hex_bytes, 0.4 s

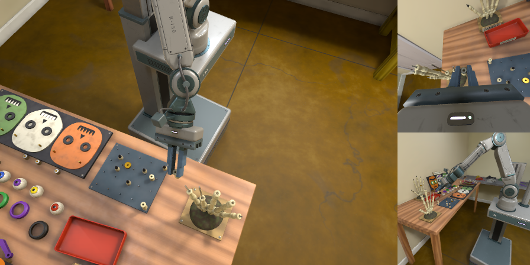R -38 665 248, -9 68 -73, -89 27 36, 15. Base. Camera 871, 3 88 48, 100 -3 0

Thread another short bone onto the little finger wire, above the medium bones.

82D6D770F8567F3863FF4800800800
